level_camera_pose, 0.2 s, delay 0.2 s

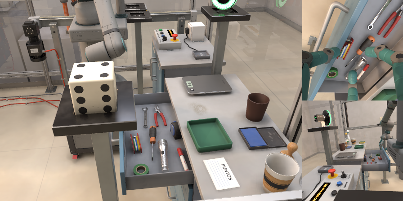R -117 676 934, 31 95 3, 95 -31 10, 61, tips 0 -41 179, 35 20 179, -35 20 178. Camera 836, -1 55 83, 100 1 0
R471669484531595503595469510061t500500500i500500500m500500500

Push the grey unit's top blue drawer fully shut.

R451672480543590504590457510061
